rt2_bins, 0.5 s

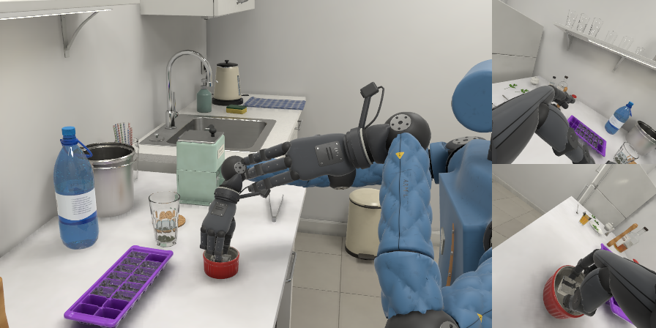R 673 -19 40, 5 3 -100, 19 98 4, 14, tips 17 25 124, 25 68 125, 6 44 75, -13 40 67. L 504 227 384, 61 -62 -49, -73 -69 -3, 96, tips 17 13 122, 29 -106 124, 6 -107 125, -18 -107 121. Camera 401 1043 670, 18 -93 -33, -98 -20 1

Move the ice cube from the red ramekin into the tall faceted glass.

0 129 128 146 128 127 128 219 128 128 128 128 128 128 128 128 128 128 128 128 128 128 128 128 128 128 0 128 128 128 128 128 128 128 128 128 128 128 128
